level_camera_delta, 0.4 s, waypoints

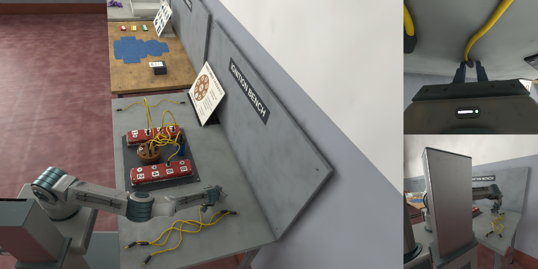R 202 1191 741, 35 75 56, -85 1 52, 24. Base. Camera 1210, 6 71 71, 100 -9 0

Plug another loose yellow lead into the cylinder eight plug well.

R503453495500505500500 B500500500
